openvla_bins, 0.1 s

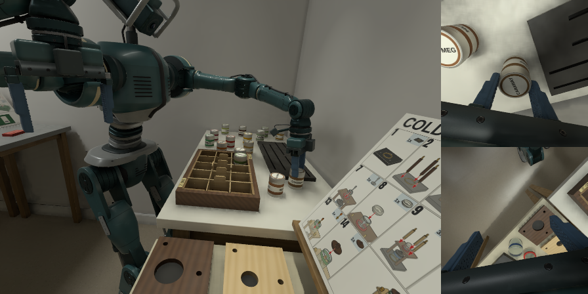R -264 -48 366, -6 95 32, 65 -21 73, 110. L 266 82 702, 5 97 25, 63 -22 75, 48. Base. Camera 347, 5 -95 -32

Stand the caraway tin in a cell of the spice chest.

128 128 128 128 128 128 255 128 124 127 128 128 128 92 128 128 128
